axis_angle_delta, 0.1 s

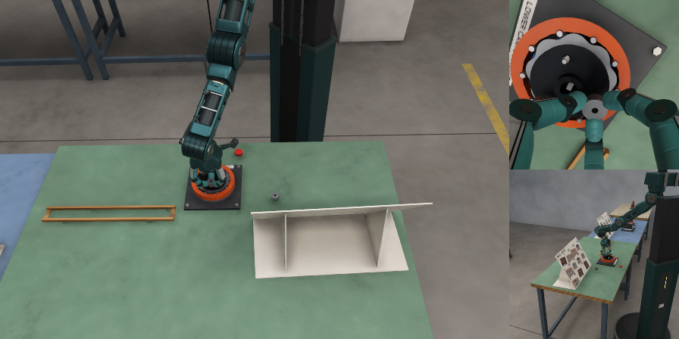R 457 194 877, 0 0 -100, 69 73 0, 18, tips 0 -17 152, 16 9 152, -15 9 152. Base. Camera 833 886 1859, -40 -50 -77, -75 66 -4

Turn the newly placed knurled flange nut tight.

position: 0.0 0.1 0.0; rotation: 0.00 0.00 1.00 8.0; gripper: 0.5; thumb: 0.0 0.1 -0.1; index: -0.2 -0.1 -0.1; middle: 0.1 -0.1 -0.1
base: 0.0 0.0 0.0
